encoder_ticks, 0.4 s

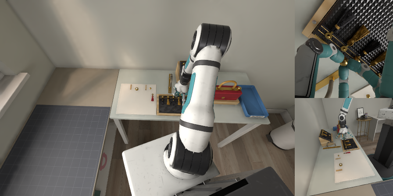R joints 32 49 104 0 27 -91, 493 -275 64, 0 0 -100, 53 85 0, 11, tips 0 -13 133, 108 -35 134, 8 10 133, -8 11 133, -104 -34 137. Torso joints 750. Camera 9 161 924, 52 -19 -83, -34 -94 0
2418,2606,3230,2049,2353,1018,11,0,-13,133,108,-35,134,8,10,133,-8,11,133,-104,-34,137,750

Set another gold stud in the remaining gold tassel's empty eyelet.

2416,2640,3217,2049,2333,1019,7,0,-12,131,108,-35,134,7,9,132,-7,10,131,-107,-35,134,750
